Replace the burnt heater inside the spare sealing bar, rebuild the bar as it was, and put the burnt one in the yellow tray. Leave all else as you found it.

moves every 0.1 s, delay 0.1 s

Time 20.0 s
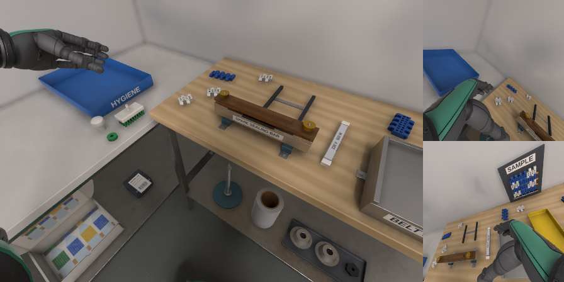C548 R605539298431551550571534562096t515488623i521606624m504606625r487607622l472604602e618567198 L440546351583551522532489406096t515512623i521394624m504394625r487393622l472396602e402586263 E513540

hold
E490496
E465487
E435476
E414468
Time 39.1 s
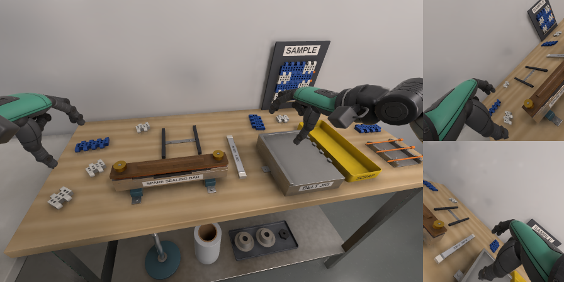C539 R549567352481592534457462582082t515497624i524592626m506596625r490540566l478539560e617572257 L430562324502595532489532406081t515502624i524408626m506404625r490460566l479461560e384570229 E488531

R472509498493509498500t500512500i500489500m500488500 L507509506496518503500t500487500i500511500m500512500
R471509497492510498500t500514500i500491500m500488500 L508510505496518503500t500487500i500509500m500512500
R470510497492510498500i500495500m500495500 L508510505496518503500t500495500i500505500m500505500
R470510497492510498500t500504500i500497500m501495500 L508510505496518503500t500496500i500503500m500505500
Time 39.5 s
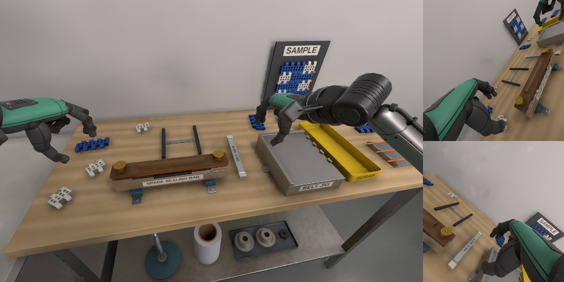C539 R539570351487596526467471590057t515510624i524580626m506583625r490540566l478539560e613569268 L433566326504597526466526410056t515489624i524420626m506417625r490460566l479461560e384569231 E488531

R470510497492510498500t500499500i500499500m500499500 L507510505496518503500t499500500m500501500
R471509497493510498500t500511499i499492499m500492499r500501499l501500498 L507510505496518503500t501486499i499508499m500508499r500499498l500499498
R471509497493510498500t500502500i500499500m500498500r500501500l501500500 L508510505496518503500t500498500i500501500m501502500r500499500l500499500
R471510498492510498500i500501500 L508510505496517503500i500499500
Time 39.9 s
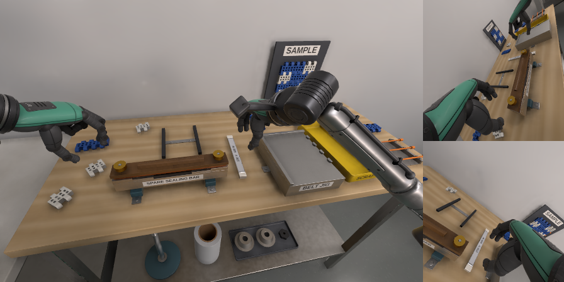C539 R526575349494599516482483597042t515519624i523574625m506576625r490540565l479539559e600574281 L437571328506598517439517422041t515480624i523426625m506424625r490460565l479461559e386570237 E488531

R471510498492510498500r500500501 L508510505497517503500r500500501l500500501
R473509498493509498500 L508510505497518503500m500499500
R476508497494508498500 L508510505496518503500
R481507498495507498500 L508509505496518503500
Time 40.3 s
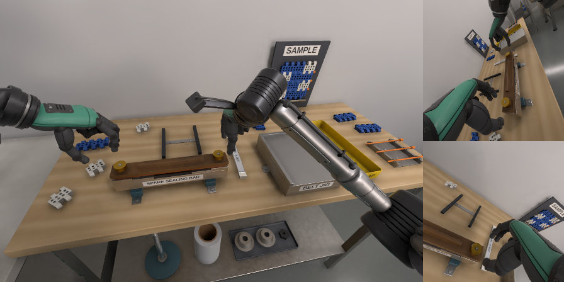C539 R514580348498600505496494600046t515517624i524577625m506577625r490540566l479539560e585577290 L440575330505599511421511440046t515484624i524423625m507423625r490459566l479461560e390570244 E488531

R485505499496505499500 L508509505496518504500
R490503499497504499500 L508510505496517504500
R495501499 L508510505496516503500
L508508504497515502500
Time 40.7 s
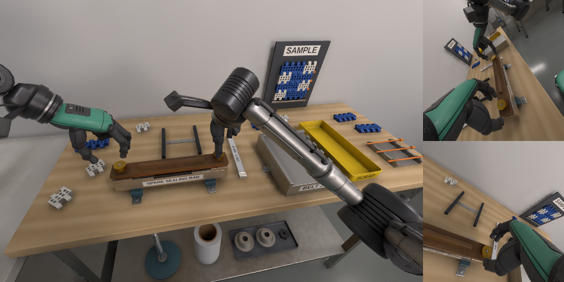C539 R508582347501600500503500600046t515517624i524577625m506577625r490540566l479539560e576577294 L443580332502600503408503462046t515484624i524423625m507423625r490460566l479461560e395569253 E488531

L506506503498512502500
R500500499 L504504502498508502500
hold
hold
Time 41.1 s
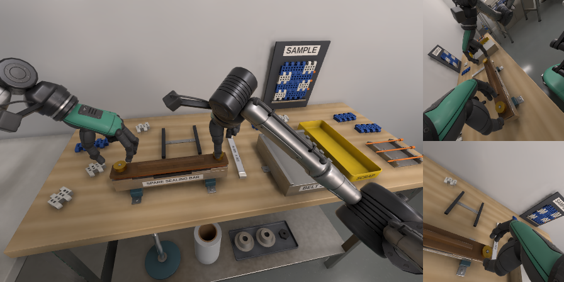C539 R508582347501600500503500600046t515517624i524577625m506577625r490540566l479539560e575577294 L446582333500600500403500477046t515484624i524423625m507423625r490460566l479461560e399568259 E488531

hold
R501503499t500505500i500496500m500496500 L501504499t500496500i500504500m500504500
R502507498t500506500i500495500m500495500 L502508499t500495500i500505500m500505500
R502509498i500495500m500495500 L503511499t500495500i500505500m500505500
R501509499t500504500i500495500m500495500 L502511499t500495500i500505500m500505500
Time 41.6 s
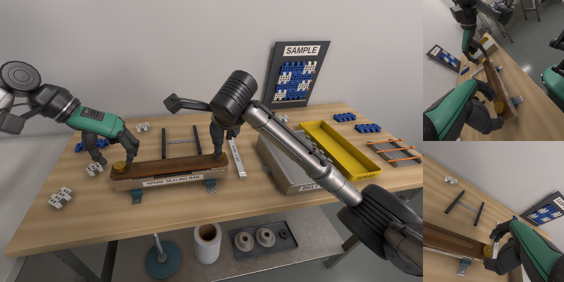C539 R508583346501600500503500600040t515520624i524574625m506574625r490540566l479539560e576578293 L446584333500600500403500477040t515481624i524426625m507426625r490460566l479461560e399569259 E488531

R501509499t500504500i500495500m500495500 L501510499t500496500i500505500m500505500
R500507499t500504500i500495500m500495500 L500508499t500496500i500505500m500505500
Rt500504500i500495500m500495500 L500504500t500496500i500505500m500505500
R500501500t500504500i500495500m500495500 Lt500496500i500505500m500505500
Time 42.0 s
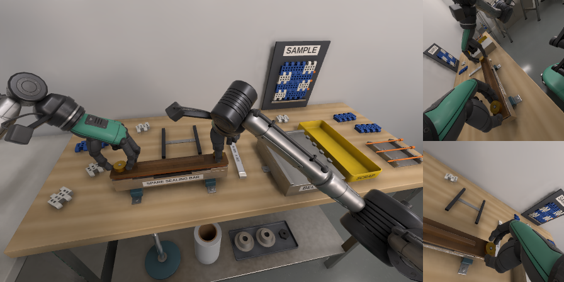C539 R509587346501600500503500600029t515525624i524568625m506568625r490540566l479539560e577579292 L446588333500600500403500477029t515476624i524432626m506432625r490460566l479461560e399571257 E488531

Rt500504500i500495500m500498500 Lt500496500i500506500m500501500
Rt499500500i500494500m500500499 Lt500499500i500501500m500501500
Rt500508498i499496499m500496498r500500499l500500499 Lt500491498i499504498m500504498r500500499l500500499
Rt501516495i499493497m500491497r500500497l500500497 Lt501485496i499507497m499508497r500500497l500500497
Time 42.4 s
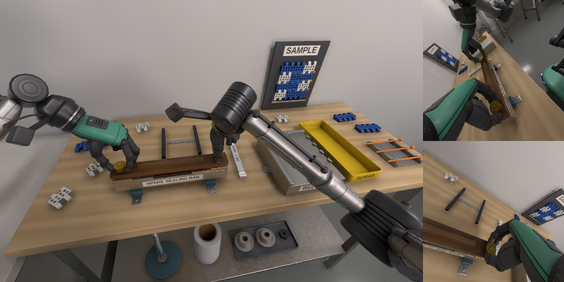C539 R509587346500600500503500600024t515527625i524564626m506566626r490540566l479539560e577579292 L447589333500600500403500477024t515474625i524435626m507434626r490460566l479461560e399571257 E488531

Rt502523493i498490496m499488496 Lt501484495i499509497l501500497
Rt501516495i499493497m499492497r500500497l501500497 Lm499509497r500500497
Rt501515496i499493498r500500497l501501497 Lr500500497l501499498
Ll501500498
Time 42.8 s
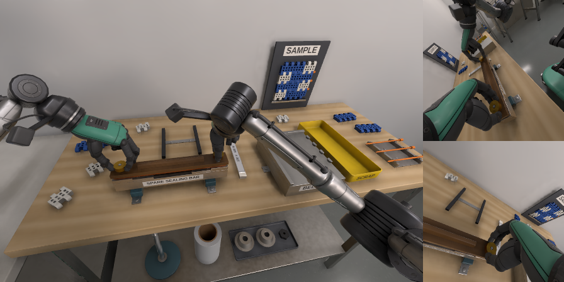C539 R509587346501600500503500600021t516529624i524563625m506565625r490540563l479539557e577579292 L446589333500600500403500476021t516472624i524436625m506435625r490460563l479461557e399571257 E488531

Rr500500497l500500498 Li498509498r500500497l500500498
R501499500500499500500r500500497l500500498 L500499500500499500500m500508497r500500497l500500498
R500499500500492500500 L500499500500493500500
R500500500500484500500t501516495r499501497l500501498 L500499500500484500500t500485496r500499497l500499498
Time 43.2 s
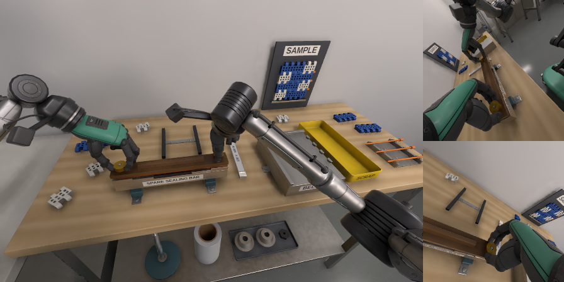C539 R509587346501600500501500600021t516528624i524564625m506565625r491540559l479540554e577579292 L447589333500600500403500475021t516472624i524436625m506435625r490460559l479460554e399571257 E488531

R501499499500476501500t501519494i498491497m500491497l500501498 L500499500500475500500t501483495i499509497m500509497l500499498
R500499499500469501500 L499499500500468500500t502480494i499510497m500510496
R500500500500460500500t499520494i498489497m500490497r500501499l500501499 L499500500500461500500t503478493i498511496m500512495r499499499l500499498
R500500500500453500500t499521493m500490496 L499500500500454500500
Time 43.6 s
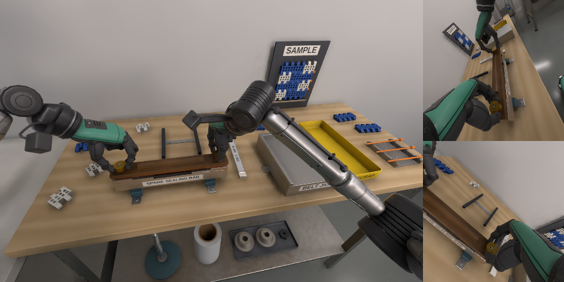C539 R509587346501600500464500593020t517529624i523564625m505564625r490541557l479541552e584578289 L447589333500600499420500440021t514472624i524437625m507435625r490459557l478459552e396573252 E488531

R500499499500451501500t498521493r500502499l500501499 L499499500500450500500r499499499
R500499500500450501500i499489496 L499499500500450500500r500498499
R500500500500450501500 L498500500501450500500
R500499500500450501500 L498499500501450500500
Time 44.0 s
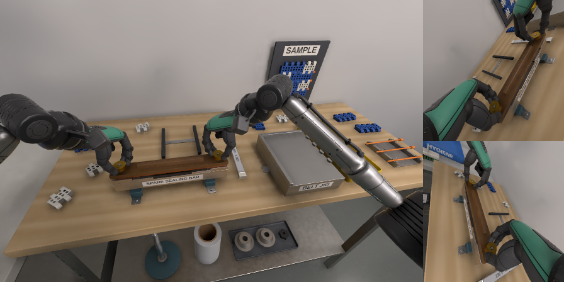C539 R509587346501600500416501555020t517529624i524564625m505565625r490543556l478542551e589575289 L447589333500600499469499405021t515471624i524437625m507435625r490458556l478458551e394575247 E488531

R499499500500450500500 L498499500500449500500
R499499500500451500500 L499499500499451500500
R499499500500459501500 L498499500500459500500
R499499500500467501500 L499499500500468500500t502482494i498510497m499510496e518497519
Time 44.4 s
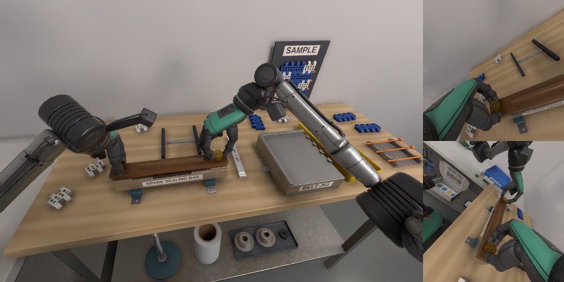C539 R509587346500600500402500479020t516529624i524563625m506565625r490543556l478542551e582571295 L446589333501600500547500412021t515471624i524437625m507435625r490457556l478458551e403578255 E488531

R499499499500472500500 L500499499500473500500t501485496i499508498m499508497e496470521
R498499499500472499500 L500499499499474500500t502482495i498509498m499509497e479439525
R498499499500470499500e484479515 L499500499499471500500t503480494i498511497m499511496e481423527
R498499499500468500500e486470516 L498500499499467499500t503479493i498512496m499512495e495426525
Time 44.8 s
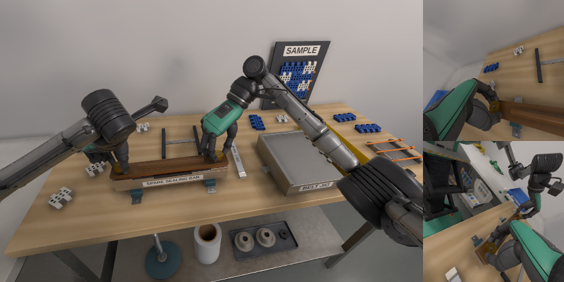C539 R509587346500600500420500441020t516528624i524563625m506564625r490543556l478542551e574567300 L447589333500600500578500437021t515471624i524436626m507435625r490457556l478458551e403567264 E488531

R499499499500465500500e484466515 L498500499499464499500e509435523
R498500499500458500500e476461515 L498500498499458499500e520442522
R499500499500458499500t498522493e474463512 L498499498500458500500m499511496e524454518
R499499499500474499500 L498499498500474500500
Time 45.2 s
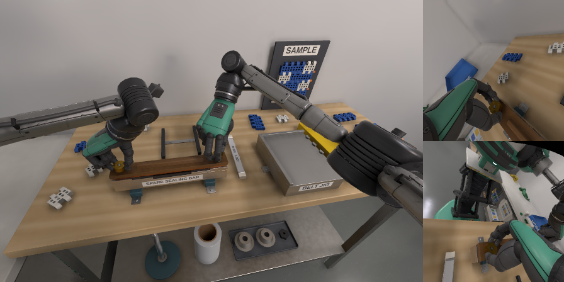C539 R509587346499600500462500407020t516528624i524563625m506564625r490543556l478542551e567553307 L446589333500600500599500488021t517472624i524437625m506436625r490457556l478458551e405538274 E488531

hold
Lt501477493i498509497m500508497
hold
Rt499514496i499494498m500494498 Lt500484496i499506498m500505498e500497500
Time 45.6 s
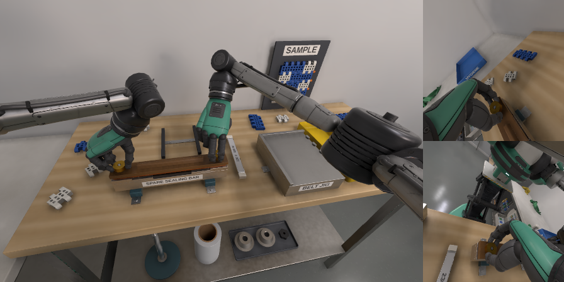C539 R509587346499600500476500403020t515528624i524563625m506564625r490543556l478542551e563547308 L446588333500600501600500503021t517473624i524438625m506437625r490457556l478458551e409533277 E488531

R498500499t500503500i500499500m500498500e499496501 L499499499t500496499i500502499m500501499
R499500500t500499500i500501500m500501500e500494501 Lt500501500i500499500m500499500e501493500
Rt500499500i500501500m500501500e500494501 L500500500t500501500i500498500
Rt499498500i500502500m500502500 Lt500500499i500497500m500497500e503493501
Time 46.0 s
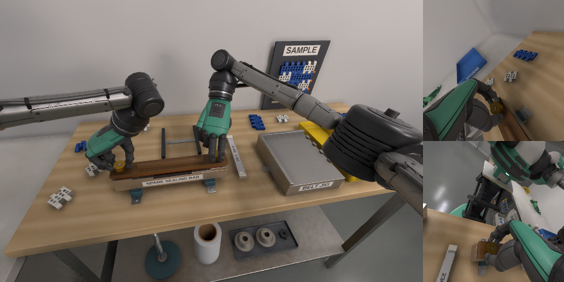C539 R509587346499600500476500403023t516527625i524564625m506566625r490543556l478542551e563546309 L446588333499600500600501503025t517477625i524438625m506437625r490457556l478458551e410531277 E488531

Rt499498500i500502500m500502500 Lt500500499i500497500m500497500
R499500500500506500500t499494500i500508500m500507500r500499502l500499501e507494500 L501499500500507499500t499504499i500492500m500492500r500501502l500501501e499486497
R500500499500527500500r500497503l501497503 L501500499500527500500t499505500i500492501m500493501r500504504l501502505e488474488
R501499499500546500500i499506500r500498506l500499504 L501499499500546500500t498504500r500501505l500501504e477473479
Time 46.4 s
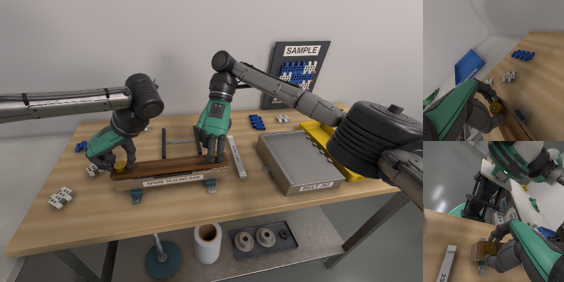C539 R509587346500600500469500405032t515523625i525569625m506570625r490542557l478541551e564544308 L446588333500600500600500495033t517479624i524432625m506431625r490457557l478459551e410527276 E488531

R501499498500555500500r500499504l500499503 L502499498500555500500t499500500i500497500m500497500r500501503l501502504
R500499498500557500500r500500503l500499506 L501499498500557500500r500499504l500501504
R499499499500558500500m501500500r500500502 L500500498500557500500m500499500l501501504
R499499500500557501500r500500502 L500500499500556500500r500499503l500499503
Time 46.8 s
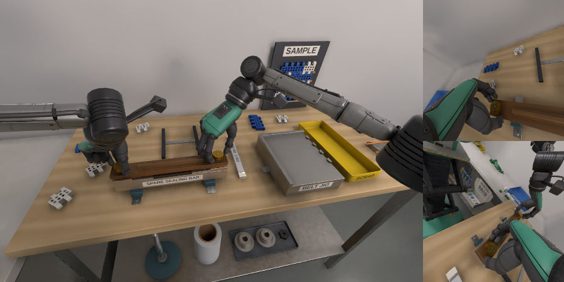C539 R509588346501600501411501455038t515520625i524573625m506573625r490540562l478539557e583547303 L446589333500600500567500425038t516480624i524427625m506427625r490459562l478461557e398520266 E488531

R500499499500556501500r500500502 L500500499500555500500r500500502l501500502
R500499499500554501500r500500502 L500499499501553500500l500500501e475509466
R500499499500549501500r500500502e521489486 L500498500501549499500r500501501
R500499500500545500500r500500502 L499499500500546499500r500501501
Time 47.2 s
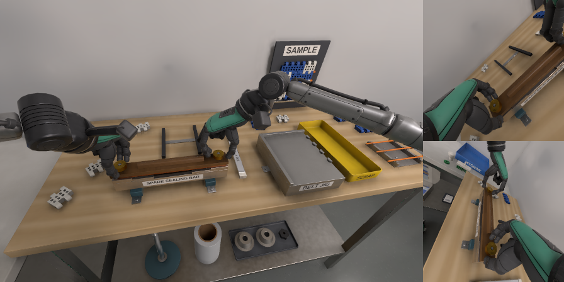C539 R509587346501600500405501532038t515520625i524573625m507573625r490540564l478539559e600546294 L447588332499600499495499400038t516480624i524427625m506427625r490459565l479461559e385523251 E488531

R499498500500543500500l501500500e504488498 L498498501501543499500
R499501499500542500500 L498501501501541499500r500501501
R500500500500541500500 L499500502500540499500
R500499501500543500500 L499499502500542500500e505510512
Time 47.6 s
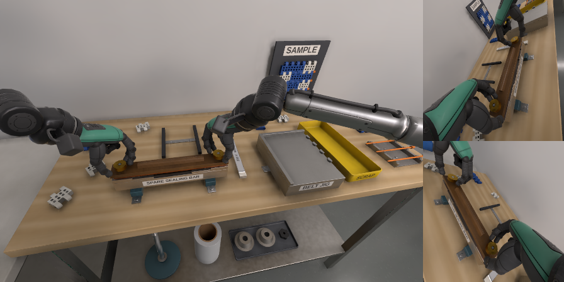C539 R509587346500600500441500581038t515520625i524573625m507573625r490540566l479539559e602542293 L446588332500600500438500422038t516480624i524427625m506427625r490460566l478461559e382526246 E488531

R500500501500545500500 L500500500500545500500
R500500501500548499500 L500500500500548500500
R500501500499552499500e459501523 L500501500500552500500e522511534
R499500500499555499500 L500500501500556500500
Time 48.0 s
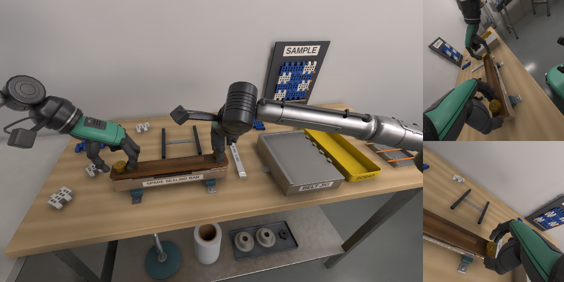C539 R509587346500600500504500600038t515520625i524573625m507573625r490540566l479539559e593543299 L446589332500600499403500477038t516480624i524427625m506427625r490460566l478461559e386532254 E488531

R500500500499557499500e449493521 L500500501500557501500
R500501500499557498500e450479517 L500500500500557501500e541502540
R501499500499557498500e451468513 L500499500500557501500
R501498499500549499500e461469507 L500499500500548501500
